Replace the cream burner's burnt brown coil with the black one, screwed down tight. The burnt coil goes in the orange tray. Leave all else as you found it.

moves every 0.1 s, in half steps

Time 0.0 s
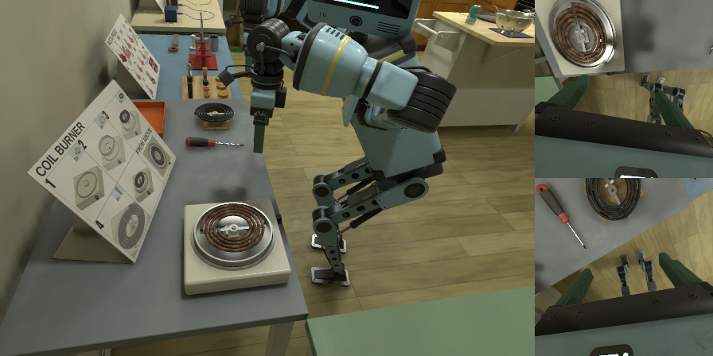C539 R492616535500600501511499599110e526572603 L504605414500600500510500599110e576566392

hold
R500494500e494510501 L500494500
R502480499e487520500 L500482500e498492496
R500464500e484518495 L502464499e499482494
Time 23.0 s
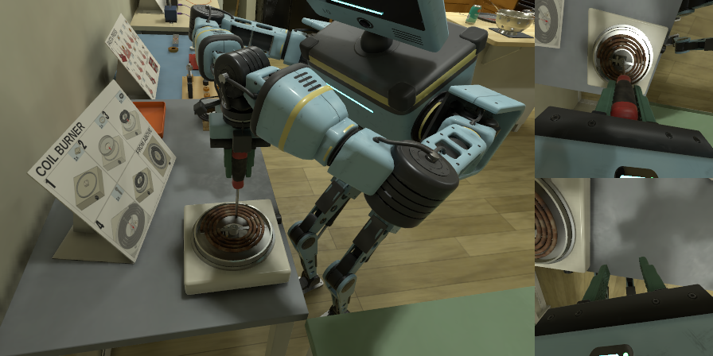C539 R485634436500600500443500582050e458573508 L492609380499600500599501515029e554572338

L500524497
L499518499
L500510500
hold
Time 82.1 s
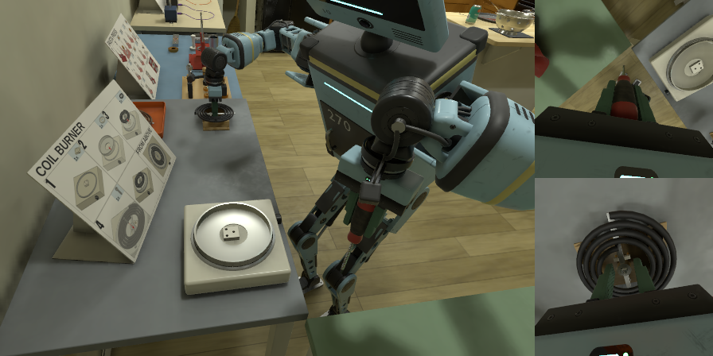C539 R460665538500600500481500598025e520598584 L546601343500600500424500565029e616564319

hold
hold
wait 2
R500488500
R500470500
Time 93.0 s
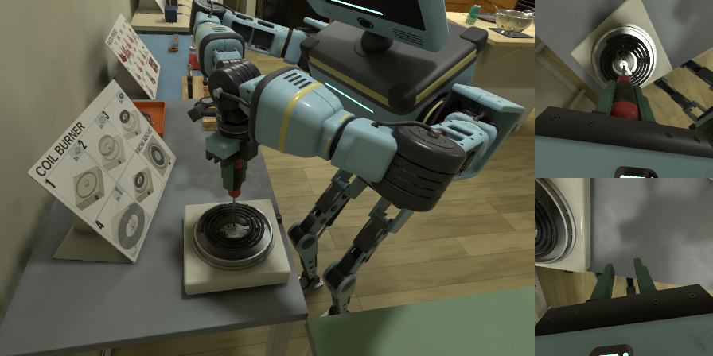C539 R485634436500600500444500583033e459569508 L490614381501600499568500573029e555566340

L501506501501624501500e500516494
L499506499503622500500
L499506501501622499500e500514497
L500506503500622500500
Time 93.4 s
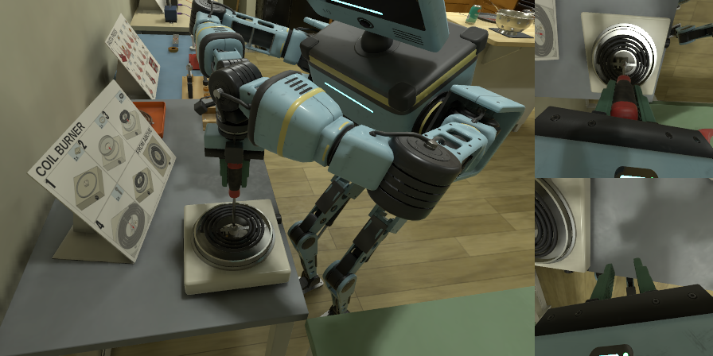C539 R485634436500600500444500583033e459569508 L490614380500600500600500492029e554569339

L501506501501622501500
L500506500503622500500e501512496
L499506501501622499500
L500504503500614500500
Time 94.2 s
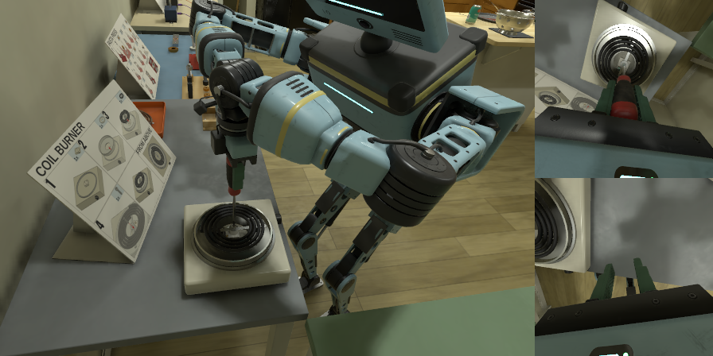C539 R485634436500600500444500583033e459570508 L490613381500600500545500411029e554572339

L500500500500390500500
L499498499500384500500e506482500
L500502497501380499500
L500498500500380500500
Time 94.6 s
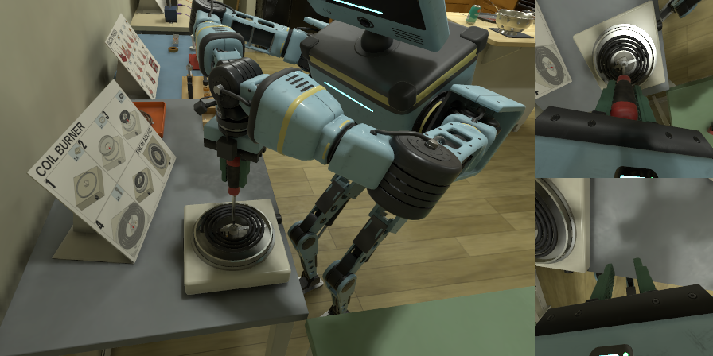C539 R485634436500600500444500583033e459568508 L490613380500600500597500475029e555569339

L501500501499380499500e503488500
L499498501499380499500
L500498500500378500500e506480503
L501502501500378500500
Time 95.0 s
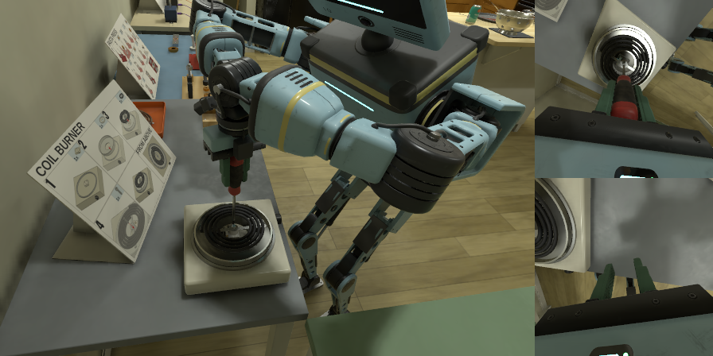C539 R485634436500600500444500583033e459569508 L490613381500600500580500560029e555566340

L501500499500380500500
L500498500500380500500e506480503
L500500500500378500500
L500498500500378500500
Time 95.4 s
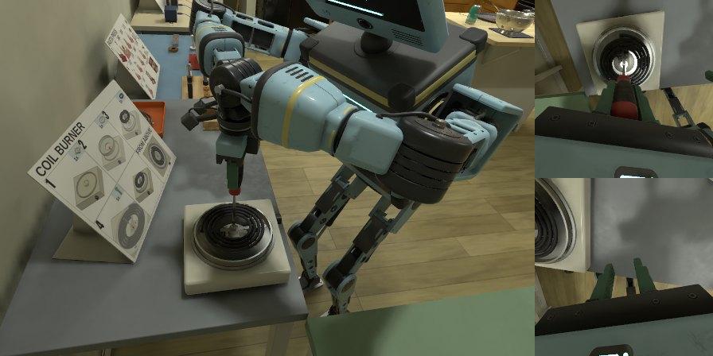C539 R485634436500600500444500583033e459569508 L491613381500600500503500600029e556562341

L501500501500380500500e506482503
L500500500500380500500
L499500501500380500500e506478505
L500500500500378500500
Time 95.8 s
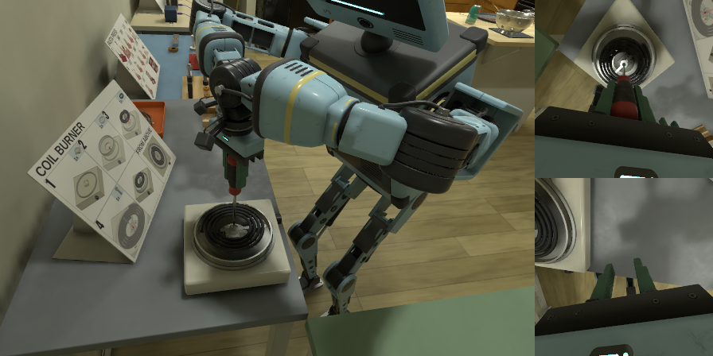C539 R485634436500600500444500583033e459569508 L491613381500600500424500565029e556558342

L500498500500378500500e504478507
L500500500500380500500
L499500499500382500500e505476510
L500500497500392500500
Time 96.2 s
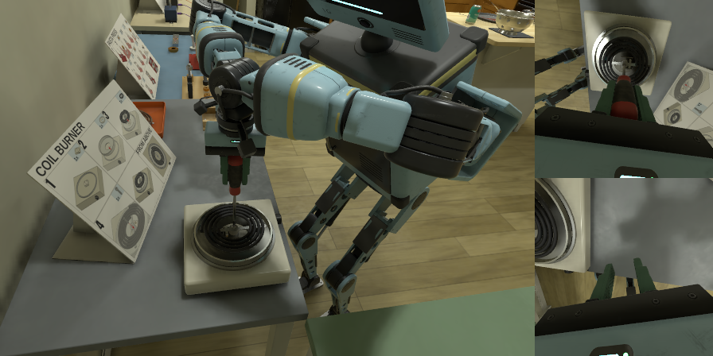C539 R485634436500600500444500583033e459569508 L490613381500600500402500482029e557554343

L500498500500432500500
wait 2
L500500500500500500500
hold
L500502500
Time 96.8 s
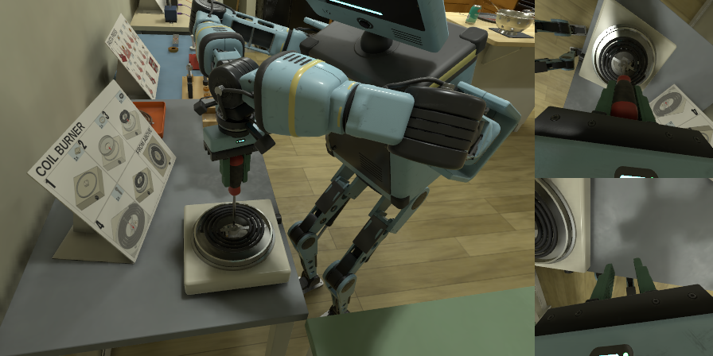C539 R485634436500600500444500583033e459569508 L490613381500600500412500453029e557552344

L500508500
L500516500500508500500
L500512500500550500500e498510496
L501508499500594500500e496518493
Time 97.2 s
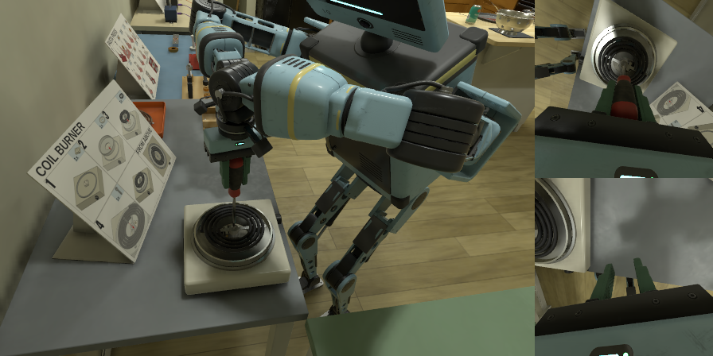C539 R485634436500600500444500583033e459569508 L490614381500600500406500467029e557553344

L501508499500616500500e497524489
L501508499500622500500e495526490
L501508499500622500500e494526492
L500508500500622500500e494528492
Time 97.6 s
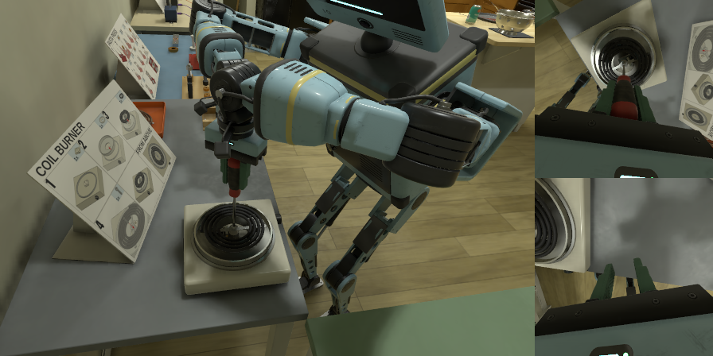C539 R485634436500600500444500583033e459569508 L491614381500600500414500551029e557558342

L499508499500622500500e494522495
L499508499500622500500e494524495
L500508500500622500500e497520494
L500508500500624500500e496520496
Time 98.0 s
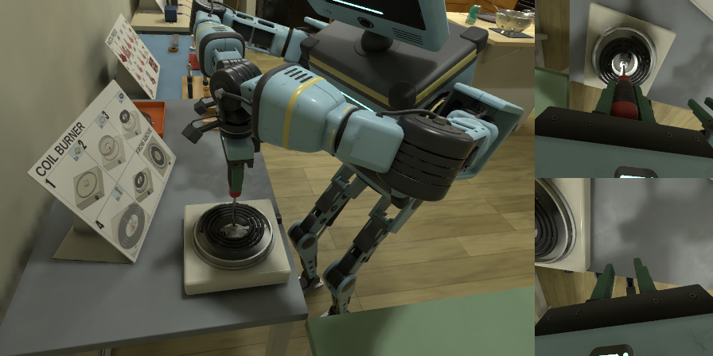C539 R485634436500600500444500583033e459569508 L491614381500600500486500599029e556562340

L499508501500624500500e498524493
L499506501500622500500e496522496
L497506497503622500500
L499506499503622500500e500518494
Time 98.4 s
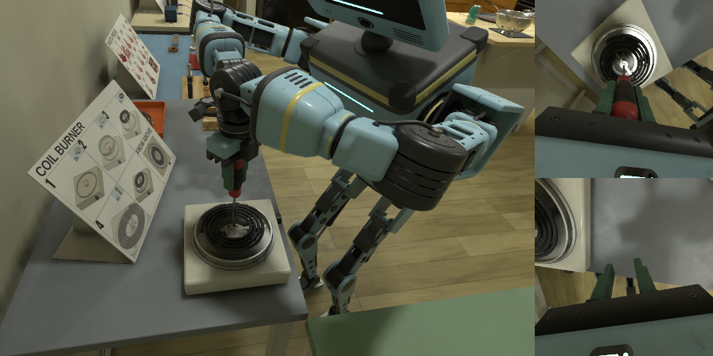C539 R485634436500600500444500583033e459569508 L490614381500600500569500573029e555566340

L500506500501622501500
L500506500501622501500
L499506501500622500500e496518499
L499506501500622500500
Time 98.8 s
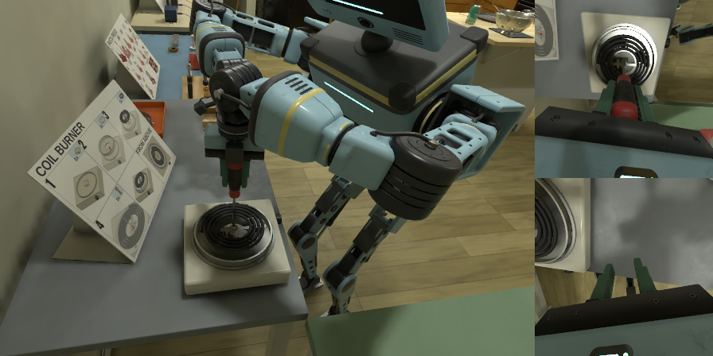C539 R485634436500600500444500583033e459569508 L490615380500600500600500492029e554569339

L500506503500622500500e499510499
L501506501501622501500
L499506499503624500500
L499506501501614499500e499514499
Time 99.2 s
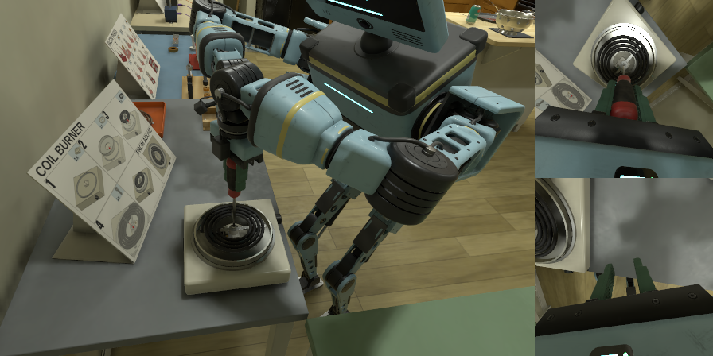C539 R485634436500600500444500583033e459569508 L490615380500600500556500417029e554572339

L500498503500564500500
L500490503500506500500
L500488497503450500500
L500492500500412500500e501488501
